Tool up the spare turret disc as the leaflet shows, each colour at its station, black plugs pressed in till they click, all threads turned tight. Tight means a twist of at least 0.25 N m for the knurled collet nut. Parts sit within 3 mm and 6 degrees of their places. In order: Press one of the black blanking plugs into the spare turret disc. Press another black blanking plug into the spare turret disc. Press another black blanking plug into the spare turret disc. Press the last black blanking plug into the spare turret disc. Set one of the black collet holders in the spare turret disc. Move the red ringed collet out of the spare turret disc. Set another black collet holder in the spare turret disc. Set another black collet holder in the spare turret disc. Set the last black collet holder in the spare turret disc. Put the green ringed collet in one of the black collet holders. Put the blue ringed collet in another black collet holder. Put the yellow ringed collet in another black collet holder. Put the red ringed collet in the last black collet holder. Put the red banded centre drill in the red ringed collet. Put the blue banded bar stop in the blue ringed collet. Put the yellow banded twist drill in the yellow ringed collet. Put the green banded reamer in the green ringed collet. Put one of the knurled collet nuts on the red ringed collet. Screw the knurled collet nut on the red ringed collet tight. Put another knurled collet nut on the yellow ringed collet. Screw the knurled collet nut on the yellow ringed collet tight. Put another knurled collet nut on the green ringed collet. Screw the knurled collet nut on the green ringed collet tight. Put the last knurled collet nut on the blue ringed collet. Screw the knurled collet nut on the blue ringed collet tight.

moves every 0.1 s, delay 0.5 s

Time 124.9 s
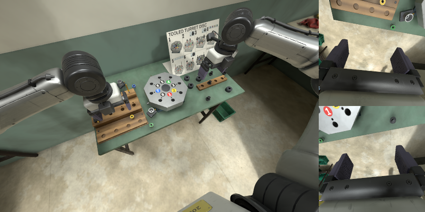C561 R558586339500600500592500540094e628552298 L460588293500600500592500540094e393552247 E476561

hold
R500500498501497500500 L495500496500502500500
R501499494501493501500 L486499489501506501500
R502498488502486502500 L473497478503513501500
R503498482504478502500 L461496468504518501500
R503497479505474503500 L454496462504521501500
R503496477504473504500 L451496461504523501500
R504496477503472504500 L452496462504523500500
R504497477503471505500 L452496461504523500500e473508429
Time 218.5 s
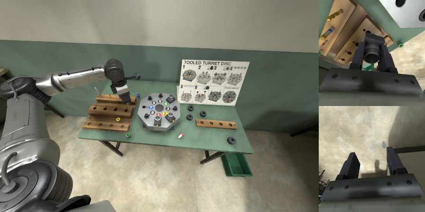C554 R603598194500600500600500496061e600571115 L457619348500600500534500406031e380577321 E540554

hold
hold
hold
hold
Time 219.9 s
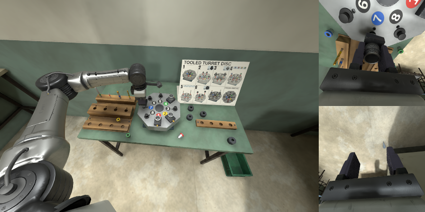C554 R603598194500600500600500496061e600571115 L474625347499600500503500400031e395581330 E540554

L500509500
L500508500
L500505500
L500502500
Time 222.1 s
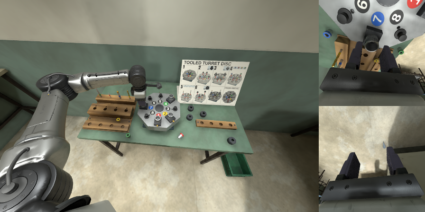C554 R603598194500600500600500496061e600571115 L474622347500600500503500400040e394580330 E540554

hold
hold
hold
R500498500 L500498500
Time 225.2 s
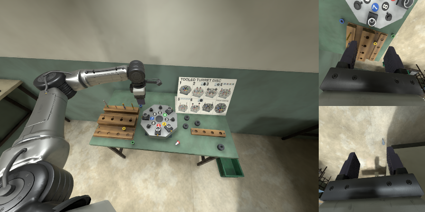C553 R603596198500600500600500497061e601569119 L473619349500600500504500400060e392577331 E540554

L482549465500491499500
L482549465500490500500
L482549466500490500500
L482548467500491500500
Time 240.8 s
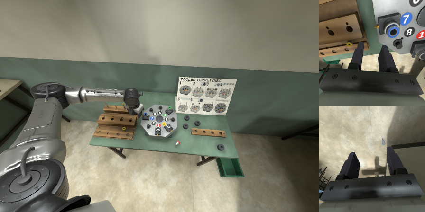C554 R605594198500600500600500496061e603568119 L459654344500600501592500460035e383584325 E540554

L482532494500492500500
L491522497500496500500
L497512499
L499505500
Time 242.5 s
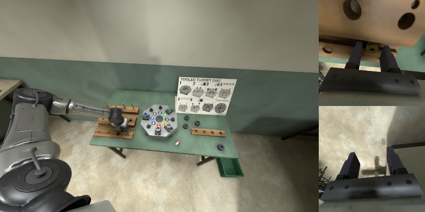C553 R603596198500600500600500497061e601569119 L432686334500600500600500491041e372587316 E540554

hold
hold
hold
hold
hold
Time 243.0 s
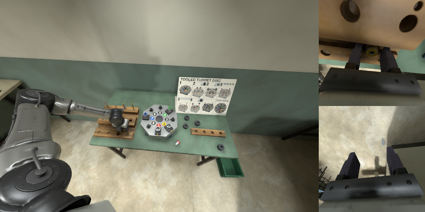C553 R603596198500600500600500497061e601569119 L432686334500600500600500491041e372587316 E540554

hold
hold
L501491500
L504480500
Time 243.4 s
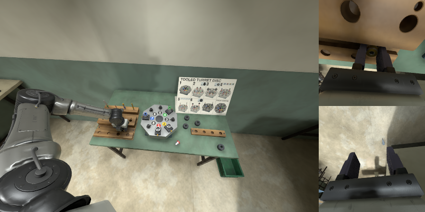C553 R603596198500600500600500497061e601569119 L432686334500600500600500491024e372587316 E540554

L512467500500503500500
L522457498500505500500
L535456498500507500500e506494507
L545463497500509500500e518503515
L553471497500511500500
L556477496500511500500
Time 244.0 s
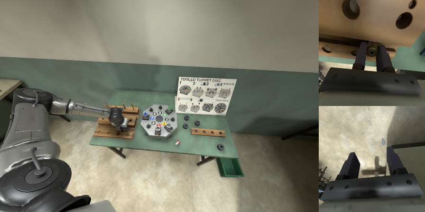C553 R603596198500600500600500497061e601569119 L433681334500600500600500491024e371584315 E540554

L558480496500510500500
L560482497500510500500
L560483497500510500500
L559483496500510500500e554509520
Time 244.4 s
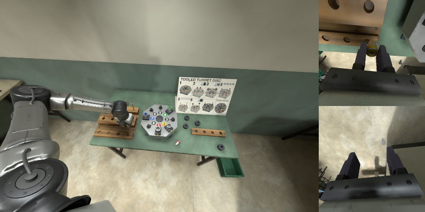C553 R603596198500600500600500497061e602569119 L449663333500600500598500479024e377585321 E540554

L559484496500511500500e556506517
L559485496500511499500e557505513
L556492496500509499500e554504509
L549500496500508500500
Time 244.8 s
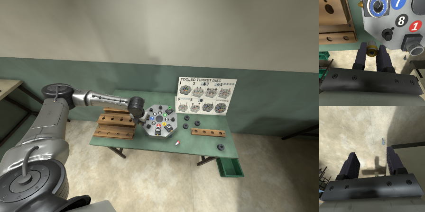C553 R603596198500600500600500497061e601569119 L475655331500600500593500464024e398592331 E540554

L533507497500506500500
L518510499
L506508500500501500500
hold
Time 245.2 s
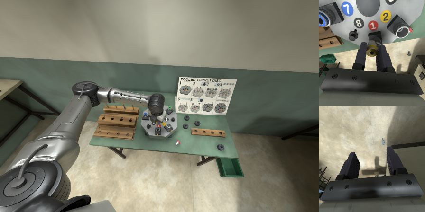C553 R603596198500600500600500497061e601569119 L501648330500600500586500449024e422595337 E540554

hold
hold
L500502500
L500504500
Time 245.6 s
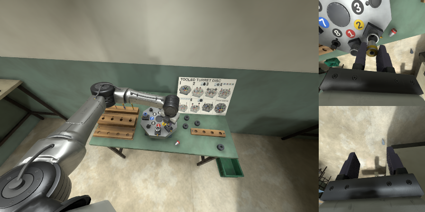C553 R603596198500600500600500497061e601569119 L513651329500600500582500443024e432597337 E540554

L500507500
L500509500
L500511499
L500513500
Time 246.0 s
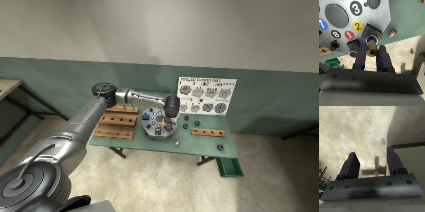C553 R603596198500600500600500497061e601569119 L513652329500600500582500443024e432597337 E540554

L500513500
L499511500
L499506500
hold
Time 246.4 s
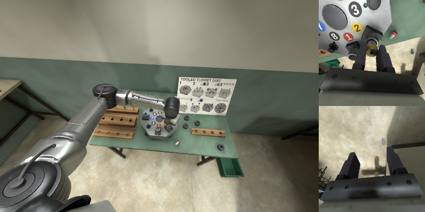C553 R603596198500600500600500497061e601569119 L513656329500600500582500443024e433599337 E540554

hold
L500501500500500500510
L500501500500500500509
hold
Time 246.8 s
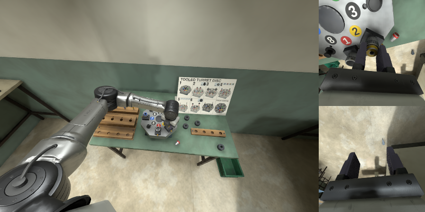C553 R603596198500600500600500497061e601569119 L513660329500600500582500443024e433601336 E540554

hold
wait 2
L501495500
L501487500500501500500
L502481499500506500500
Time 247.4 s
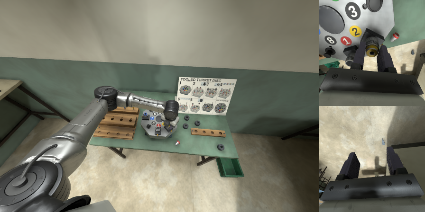C553 R603596198500600500600500497061e601569119 L513660329500600500582500443033e433601336 E540554

L505480497501513500500
L508485495501520499500
L509493493500527499500
L509500493500531500500e511495501
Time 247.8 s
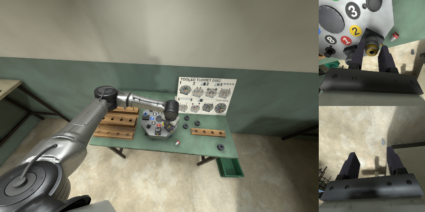C553 R603596198500600500600500497061e601569119 L513658329500600500582500443033e433600336 E540554

L510504494500532500500e511495501
L510505494500532499500
L509506494500532499500
L509506494501531499508
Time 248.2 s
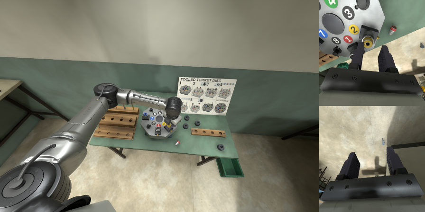C554 R605594198500600500600500496061e603568119 L520650327501600500561500421033e439596339 E540554

L509507495501531499500
L509507495500532500500
L508507494500532500500
L508507494500532499500
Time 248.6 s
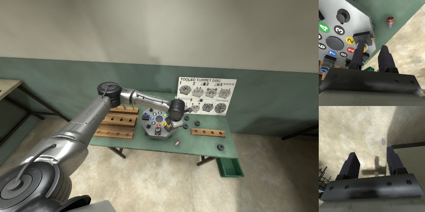C554 R605594198500600500600500496061e603568119 L524652325502600500517500402033e443595339 E540554

L508508495499532499500e510499499
L508508495499532500500e511498499
L508508495500531499500e510499499
L507508494500531499500
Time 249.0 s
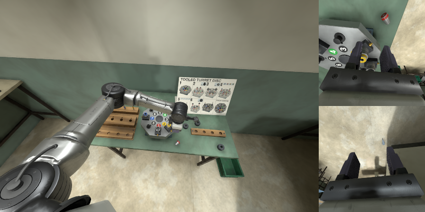C553 R603596198500600500600500497061e601569119 L524657321502600499471500404041e444597337 E540554

L506509495499532500500
L506509496499532500500
L506509496500532499500
L506510496500531499500
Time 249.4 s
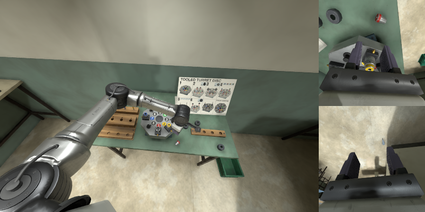C553 R603596198500600500600500497061e601569119 L528660319503600497430500428041e448597336 E540554

L505511496499531500500
L505511496499532500500
L504511497499532500500e511499497
L503511497500532500500
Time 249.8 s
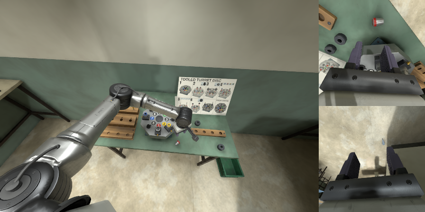C554 R605594198500600500600500496061e603568119 L534662318502600496405500470041e456596337 E540554

L504511498500532500500
L503512498499531501500
L503512498499531500500
L502515498500528500500
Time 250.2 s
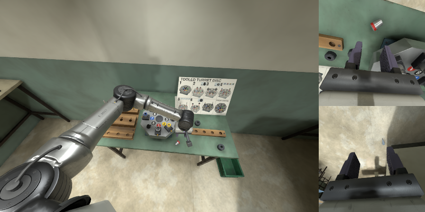C553 R603596198500600500600500497061e601569119 L532669316499600494401500516041e456598334 E540554

L502519498500523500500
L502520498500515500500
L501517499500507500500
L500511500
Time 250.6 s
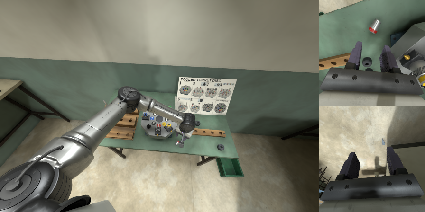C553 R603596198500600500600500497061e601569119 L534674315496600494420500560041e461600332 E540554

L500505500
hold
hold
L500503500
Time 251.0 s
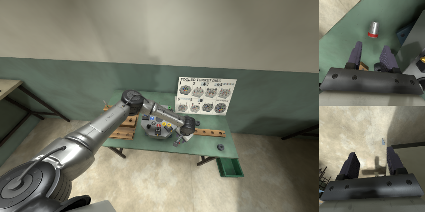C553 R603596198500600500600500497061e601569119 L535682314494600495437500577041e463604330 E540554

L500507501
L501513500
L501517500
L500517500
L500515500e503504497
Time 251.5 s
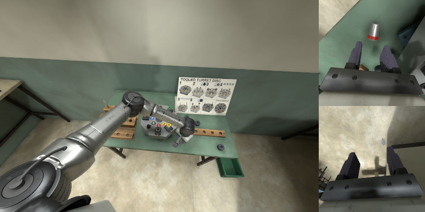C553 R603596198500600500600500497061e601569119 L535684314494600495437500577041e464605329 E540554

L500510500
L500505501
L500502500
hold
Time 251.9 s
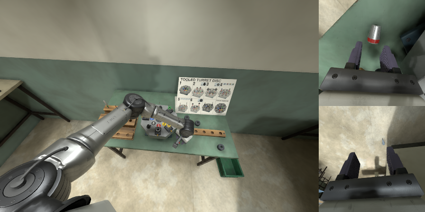C554 R605595198500600500600500496061e603568119 L538688315494600495437500578041e469607329 E540554

L500500500500500500460
hold
L500500500
hold
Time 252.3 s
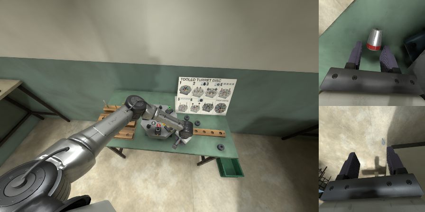C553 R603596198500600500600500497061e601569119 L535693314494600495437500577041e466609327 E540554

hold
hold
hold
hold
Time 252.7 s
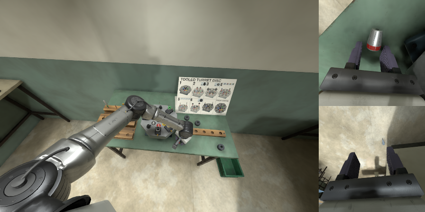C553 R603596198500600500600500497061e601569119 L535693314494600495437500577034e466609327 E540554

L500494500
L500486500
L500472501501499499500
L500459502503499496500
L498452503508498490500
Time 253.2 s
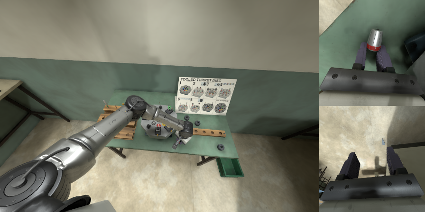C553 R603596198500600500600500497061e601569119 L535693314494600495437500577024e466609327 E540554

L494451505513496485500
L489456506517495481500
L484462507520494479500
L478468508521494478500
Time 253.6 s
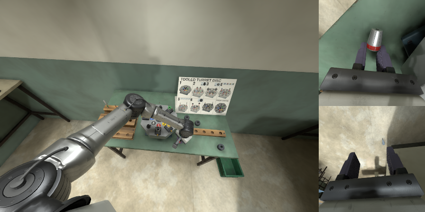C553 R603596198500600500600500497061e601569119 L535684314496600497436500577024e463603330 E540554

L472473508521494479500
L468478509522494479500
L466480510523494479500
L464482510524494480500
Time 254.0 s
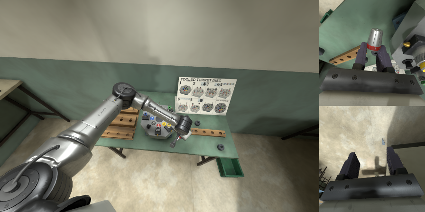C553 R603596198500600500600500497061e601569119 L531664317520596519431500573024e448594337 E540554

L463484510524494481500
L463487509524495482500
L466492508522495484500
L475498506516496488500
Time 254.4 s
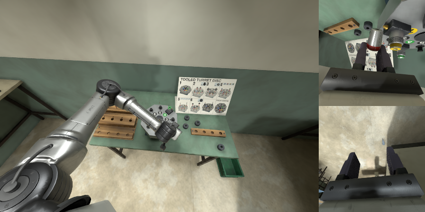C554 R605594198500600500600500496061e603568119 L522651321545574550426500567024e433594339 E540554

L485503504510498493500
L493503502506499497500e498503498
L498501501502499499500
hold
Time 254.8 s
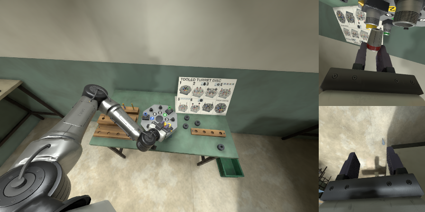C553 R603596198500600500600500497061e601569119 L503646324555538574420500560024e413601334 E540554

hold
L500502500
L500504499
L500507499
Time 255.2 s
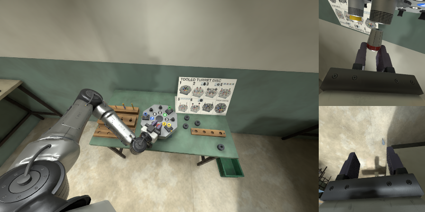C553 R603596198500600500600500497061e601569119 L497647325556522580418500557024e411603332 E540554

L500509499
L500511500500500501500
L500513501
L500513500
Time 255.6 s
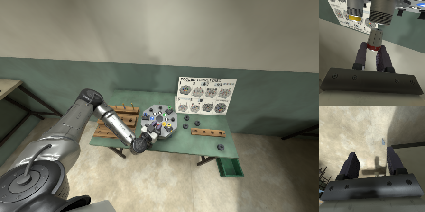C553 R603596198500600500600500497061e601569119 L497647325556522580418500557024e411604332 E540554

L500511500
L500506500
hold
hold
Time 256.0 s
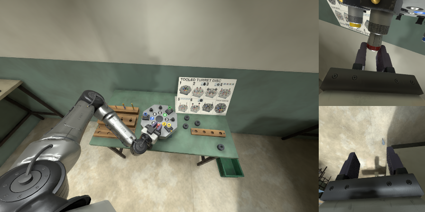C553 R603596198500600500600500497061e601569119 L497652325555522580418500557024e412606331 E540554

L500501500500500500510
hold
hold
hold
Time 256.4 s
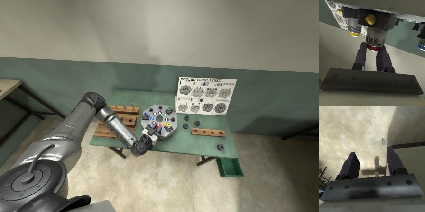C553 R603596198500600500600500497061e601569119 L497655325555522580418500557024e413608331 E540554

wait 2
L500496501
L498488501499498501500
L490483506496493502488
L480483513493487504500e490485503
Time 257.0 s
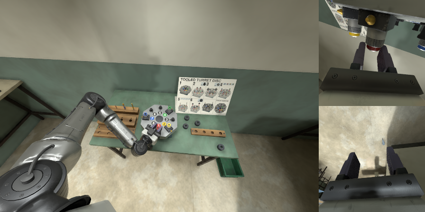C553 R603596198500600500600500497061e601569119 L497656325555522580418500557034e413608331 E540554

L470490519490481505500
L463498524487476505500
L459505525485473505500
L459507524484473504500
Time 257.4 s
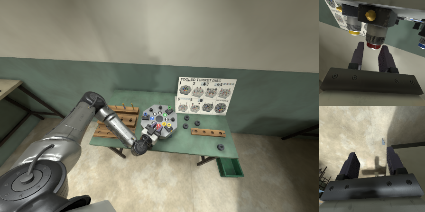C553 R603596198500600500600500497061e601569119 L496652326553524581416500555034e411606331 E540554

L459507523484473502500
L459507523484472500500
L459507523483472498500e479482496
L459506522483473497500
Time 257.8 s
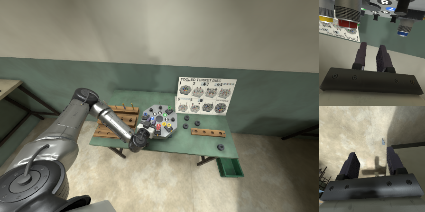C554 R605594198500600500600500496061e603568119 L486648336526541587404500528022e407598333 E540554

L460506522484473495500
L461507521485473494500
L462506520486473492500
L463505520487473490500
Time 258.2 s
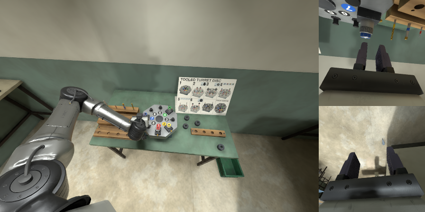C553 R603596198500600500600500497061e601569119 L464652344489562577401500486022e394594329 E540554

L463505521487474489500
L464506521488474488500
L464506521490473487500
L465505521492473487500
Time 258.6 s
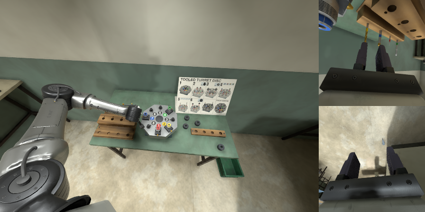C553 R603596198500600500600500497061e601569119 L447655354469580551415500447022e384588325 E540554

L466505522493473486500
L467506523494473484500
L469510522497475484500
L472516519498477486500
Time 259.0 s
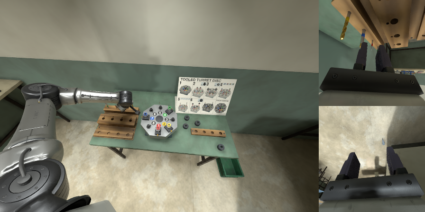C553 R603596198500600500600500497061e601569119 L431658363469592522443500418022e376583320 E540554

L479519514499481489500
L489517509500488493500
L495512504500495497500
hold
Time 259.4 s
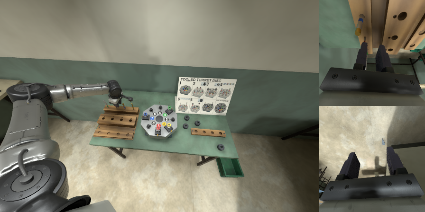C553 R603596198500600500600500497061e601569119 L416660373486599503481500402022e372580317 E540554

hold
hold
L500505500
L500512500
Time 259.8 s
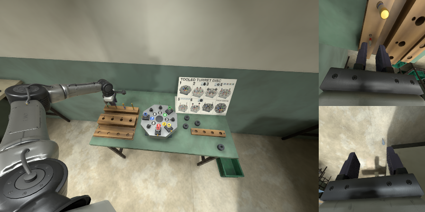C553 R603596198500600500600500497061e601569119 L408668378500600500504500400022e372582317 E540554

L500519500
L500521500
L500517500
L500511500
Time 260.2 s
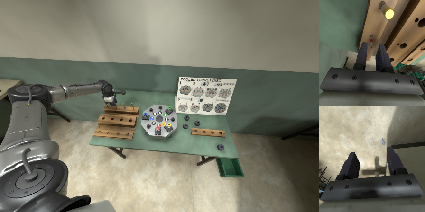C553 R603596198500600500600500497061e601569119 L408668379500600500505500400022e373582317 E540554

hold
hold
L500500500500500500478
hold
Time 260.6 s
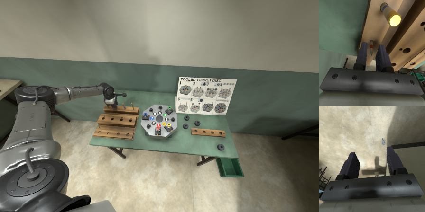C553 R603596198500600500600500497061e601569119 L408676379500600500505500400022e375586319 E540554

hold
hold
hold
hold
hold
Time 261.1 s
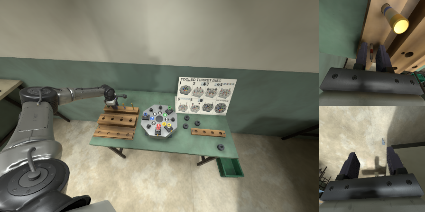C553 R603596198500600500600500497061e601569119 L408678379500600500505500400022e376587319 E540554

hold
hold
hold
L500494500
